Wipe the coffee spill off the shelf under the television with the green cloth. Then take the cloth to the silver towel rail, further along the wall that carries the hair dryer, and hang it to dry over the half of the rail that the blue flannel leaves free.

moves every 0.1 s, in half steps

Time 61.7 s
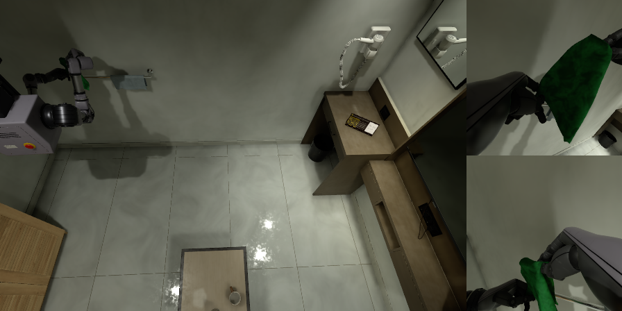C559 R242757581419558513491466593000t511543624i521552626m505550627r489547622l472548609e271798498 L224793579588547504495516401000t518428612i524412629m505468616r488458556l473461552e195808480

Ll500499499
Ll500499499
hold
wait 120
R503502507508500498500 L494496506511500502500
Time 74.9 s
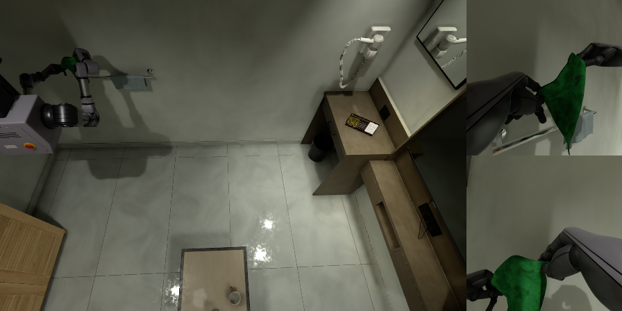C559 R247760591426555538489434574000t511543624i521553626m505550627r489547622l472548609e278803495 L216789588583550524487560421000t518428612i524412629m505468616r488457556l472460550e184808482

R514510526526510491500 L483486518535502509500
R514512526525512488500 L485478519531492511500
R514512526523514487500 L488474518524482514500
R514512526523514487500 L494468516522474514500
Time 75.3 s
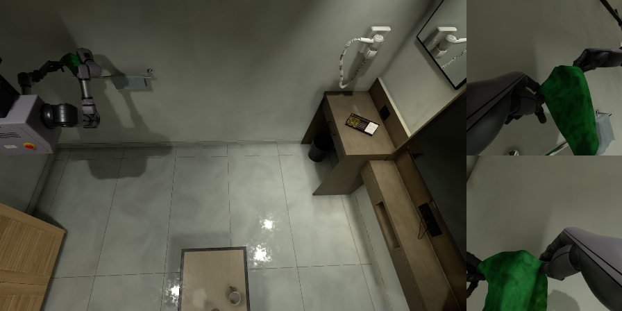C559 R250762597434554553488423563000t511543624i521553626m505550627r489547622l472548609e279804493 L213784592576551540486574434000t518428612i524412629m505468616r488457556l472460550e182807483

R513510528522514488500 L499464516519472515500
R510510528521514490500 L499460516521470516500
R508510532518512491500 L498462518519470518500
R506508535 L498468518518470517500
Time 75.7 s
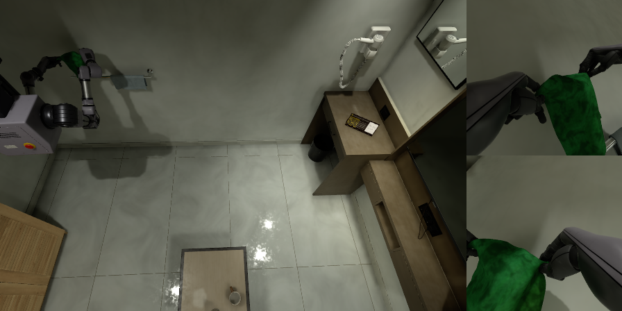C559 R253765603443550565487416553000t511543624i521553626m505550627r489547622l472548609e279805492 L212777596560551562489581442000t518428612i524412629m505468616r488457556l472460550e192807482

R504506541504502498500 L499474523516474513500
R502506544 L499486538510484507500
R497508544 L497494551505492503500
R496506545 L496500557
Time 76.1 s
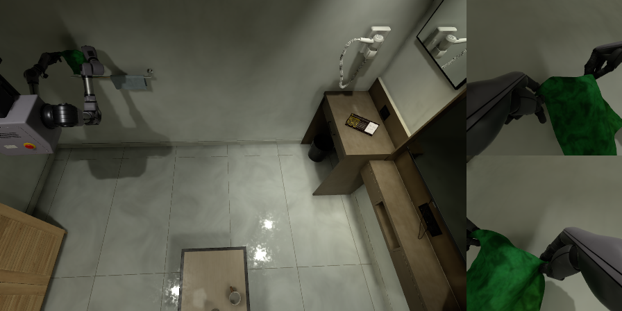C559 R253766612443550566487416552000t511543624i521553626m505550627r489547622l472548609e281802497 L211774605551550570491584447000t518428612i524412629m505468616r488457556l472460550e197804486

R499504545 L497506555
R499506545 L497510555
R498504542 L498508554
R499506538 L497506551
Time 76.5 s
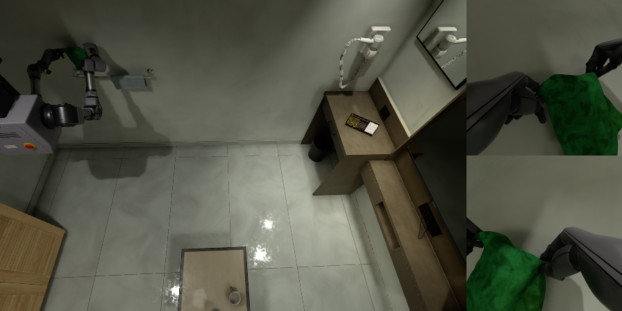C559 R252767622443550566487416552000t511543624i521553626m505550627r489547622l472548609e283797504 L211775616551550570491584447000t518428612i524412629m505468616r488457556l472460550e194798493

R499504531 L498506542
R499504519 L498504525
hold
hold
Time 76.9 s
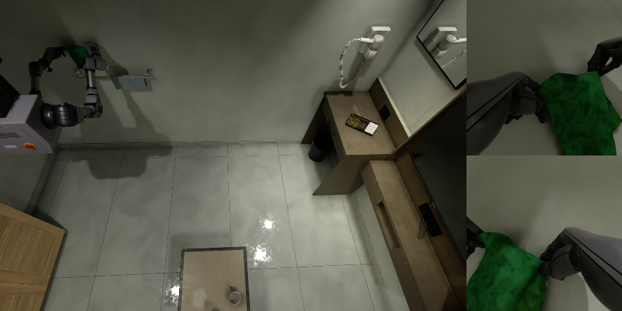C559 R252767625443550566487416552000t511543624i521553626m505550627r489547622l472548609e284794506 L210776621550550571491584447000t518428612i524412629m505468616r488457556l472460550e192795498

hold
hold
hold
hold
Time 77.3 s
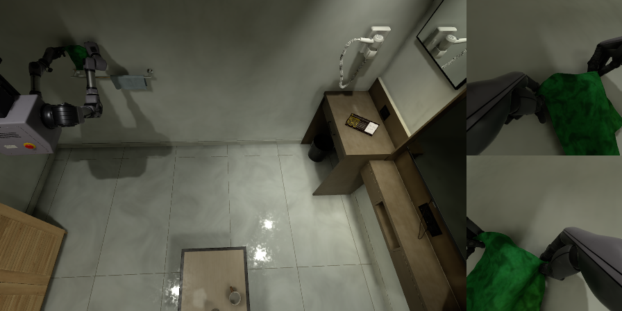C559 R252767625443550566487416552000t511543624i521553626m505550627r489547622l472548609e284794506 L210776621550550571491584447000t518428612i524412629m505468616r488457556l472460550e192795497

hold
hold
hold
hold
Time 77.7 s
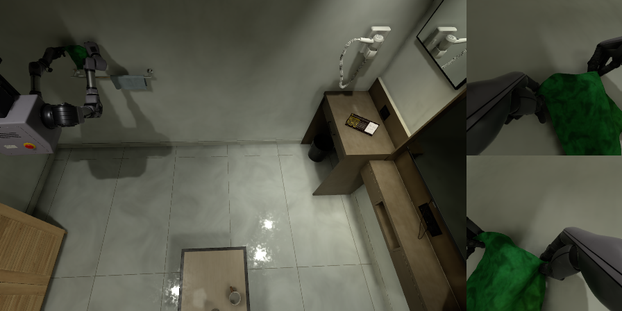C559 R252767625443550566487416552000t511543624i521553626m505550627r489547622l472548609e284794506 L210776621550550571491584447000t518428612i524412629m505468616r488457556l472460550e192795497

hold
hold
hold
hold
